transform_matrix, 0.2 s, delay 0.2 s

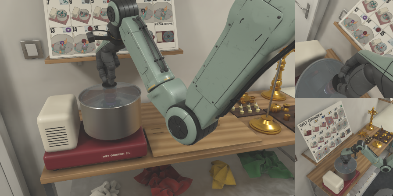R 604 -189 292, 0 -2 -100, 87 -49 1, 13, tips 19 38 148, 31 70 150, 8 69 150, -13 52 67. Base. Camera 115 381 562, 45 -78 -43, -87 -49 -3
matrix: 0.494 0.870 -0.002 0.604 0.870 -0.494 -0.015 -0.189 -0.014 0.006 -1.000 0.292; gripper: 0.013; thumb: 0.019 0.038 0.148; index: 0.031 0.070 0.150; middle: 0.008 0.069 0.150; ring: -0.013 0.052 0.067
base: 0.000 0.000 0.000

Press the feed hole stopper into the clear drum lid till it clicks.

matrix: 0.494 0.870 -0.002 0.604 0.869 -0.494 -0.015 -0.189 -0.014 0.006 -1.000 0.291; gripper: 0.029; thumb: 0.019 0.030 0.149; index: 0.031 0.079 0.150; middle: 0.008 0.080 0.149; ring: -0.013 0.051 0.073
